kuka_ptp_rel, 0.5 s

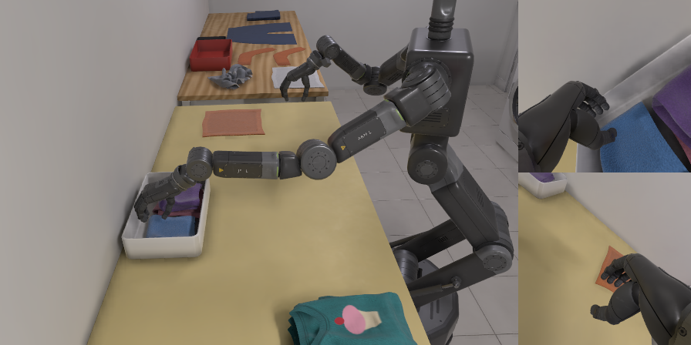R joints 38 35 -26 121 41 -89 22, 473 -167 182, 7 3 -100, 93 37 8, 49, tips 15 15 125, 21 79 125, 4 79 125, -13 79 122, -27 82 109. L joints 56 30 -2 38 19 -45 0, 680 545 88, 20 8 -98, -91 -36 -21, 34, tips 15 -22 124, 21 -72 125, 4 -72 125, -13 -72 122, -27 -74 109. Torso joints 304. Base. Camera 60 1346 823, 30 -79 -53, -94 -34 -3

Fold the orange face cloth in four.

R: GRIP(49.7)
L: PTP_REL {A1 -6.23, A2 2.48, A3 1.68, A4 22.42, A5 -0.70, A6 -16.32, A7 6.13}
L: GRIP(34.1)
